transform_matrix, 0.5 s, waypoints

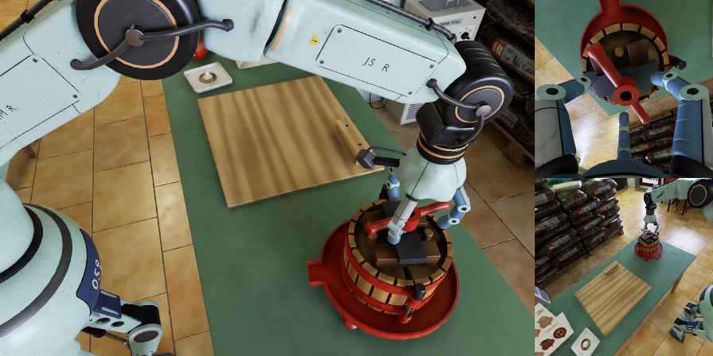R 627 -142 981, 0 1 -100, 85 53 1, 84, tips 0 -50 147, 44 25 147, -43 25 147. Base. Camera 319 -445 1491, 16 65 -74, 96 -27 -3
matrix: -0.533 0.846 -0.001 0.627 0.846 0.533 0.014 -0.142 0.013 0.007 -1.000 0.981; gripper: 0.084; thumb: 0.000 -0.050 0.147; index: 0.044 0.025 0.147; middle: -0.043 0.025 0.147
base: 0.000 0.000 0.000

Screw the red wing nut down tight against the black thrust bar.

matrix: -0.531 0.847 0.021 0.627 0.787 0.503 -0.357 -0.131 -0.313 -0.173 -0.934 0.996; thumb: 0.000 -0.050 0.146
